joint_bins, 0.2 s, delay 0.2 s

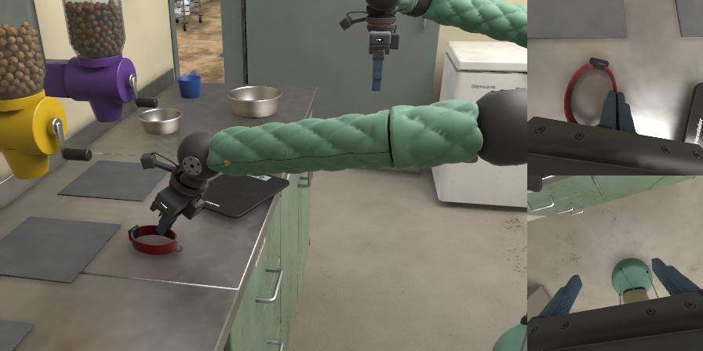R joints 102 23 -85 104 103 -97 82, 690 66 232, 0 0 -100, 0 -100 0, 110. L joints 98 42 -114 54 111 -47 -10, 1097 512 28, 49 -15 -86, -29 -96 1, 2. Torso joints 595. Camera 712 1371 564, 18 -89 -42, -98 -19 -2

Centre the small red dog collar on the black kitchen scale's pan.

128 128 128 128 128 128 128 255 138 130 123 148 116 129 149 0 128
